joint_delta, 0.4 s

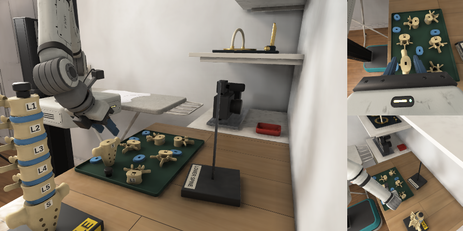R joints 44 40 106 -150 -68 -155, 435 -218 937, -1 65 -76, 100 2 0, 45. Torso joints 540. Camera 875 -694 1163, -41 87 -28, 90 43 1

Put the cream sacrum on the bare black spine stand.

R500502501500502499500
